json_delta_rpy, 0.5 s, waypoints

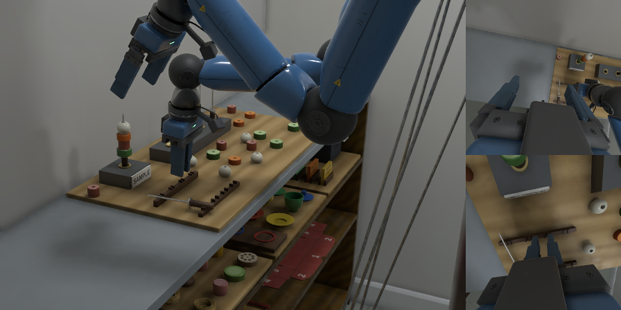R 527 -84 64, 9 -8 -99, -21 -98 6, 18. L 549 118 308, 49 -10 -87, -21 -98 0, 94. Base. Camera 108 1289 651, 20 -91 -36, -97 -22 2

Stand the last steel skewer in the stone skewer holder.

{"right": {"position": {"x": -15.3, "y": 91.2, "z": -7.3}, "rotation": {"roll": 8.5, "pitch": 22.6, "yaw": 6.5}}, "left": {"position": {"x": 0.2, "y": 0.0, "z": -0.2}}}
